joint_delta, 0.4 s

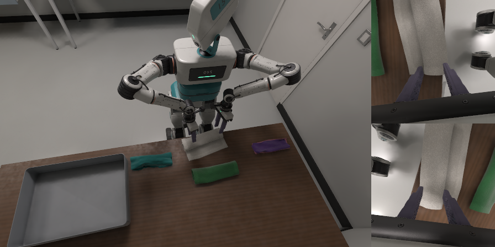R joints 118 34 -127 130 82 -52 -6, 374 -104 882, 19 14 -97, 96 17 21, 50. L joints 117 23 -123 133 78 -58 30, 342 77 883, 23 -7 -97, -96 -17 -22, 50. Torso joints 346. Base. Camera 852 -302 1888, -49 15 -86, 19 98 6

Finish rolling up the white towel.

R431521494530373487568507 L449442479509398484607502 T501 B500500500
